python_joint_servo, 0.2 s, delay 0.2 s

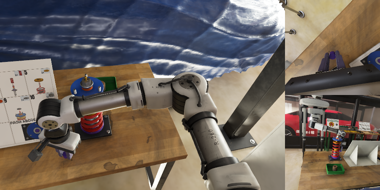R joints 22 90 -102 100 88 -77 116, 695 238 784, 0 1 -100, 62 78 1, 20. Torso joints 608. Camera 320 185 1446, 60 -34 -73, -40 -91 10
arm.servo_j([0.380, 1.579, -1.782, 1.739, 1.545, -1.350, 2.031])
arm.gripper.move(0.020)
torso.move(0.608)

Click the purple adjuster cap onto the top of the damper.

arm.servo_j([0.410, 1.702, -1.654, 1.752, 1.691, -1.458, 1.961])
arm.gripper.move(0.012)
torso.move(0.609)
